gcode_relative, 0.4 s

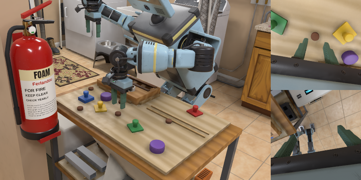R 395 -271 1016, 0 0 -100, 0 -100 0, 110. L 571 287 867, -1 0 -100, 15 -99 0, 42. Base. Camera 1115 1125 1415, -54 -72 -44, -81 58 5

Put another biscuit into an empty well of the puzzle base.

T2 G91 G1 X2.8 Y2.3 Z-1.7 A-0.3 B0.1 C0.4 S44.5
